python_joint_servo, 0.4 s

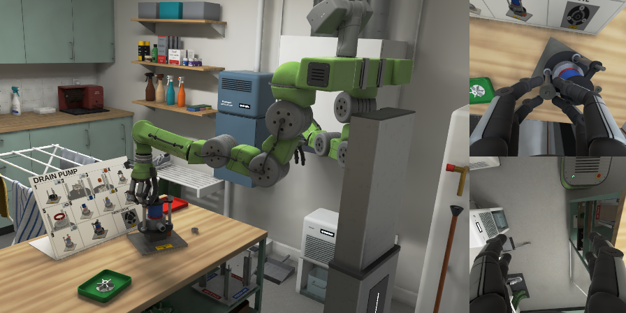R joints 27 -13 90 35 121 146 4, 465 -394 210, 0 0 -100, 0 100 0, 126, tips 18 -74 147, 18 74 147, -18 74 147, -18 -74 147. L joints 16 18 69 13 137 124 -138, 590 343 177, 0 0 -100, 19 -98 0, 15, tips 18 15 147, 18 -15 147, -18 -15 147, -18 15 146. Torso joints 844. Base. Camera -619 1205 759, 65 -72 -26, -73 -68 5
right.servo_j([0.474, -0.232, 1.566, 0.619, 2.118, 2.552, 0.073])
right.gripper.move(0.126)
right.move_thumb(0.018, -0.074, 0.147)
right.move_index(0.018, 0.074, 0.147)
right.move_middle(-0.018, 0.074, 0.147)
right.move_ring(-0.018, -0.074, 0.147)
left.servo_j([0.278, 0.310, 1.200, 0.227, 2.388, 2.160, -2.405])
left.gripper.move(0.015)
left.move_thumb(0.018, 0.015, 0.147)
left.move_index(0.018, -0.015, 0.147)
left.move_middle(-0.018, -0.015, 0.147)
left.move_ring(-0.018, 0.015, 0.146)
torso.move(0.844)
base.move(0.000, 0.000, 0.000)

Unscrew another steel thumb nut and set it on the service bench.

left.servo_j([0.279, 0.308, 1.201, 0.228, 2.389, 2.159, -2.405])
left.gripper.move(0.005)
left.move_thumb(0.018, 0.010, 0.147)
left.move_index(0.018, -0.010, 0.147)
left.move_middle(-0.018, -0.010, 0.147)
left.move_ring(-0.018, 0.011, 0.146)
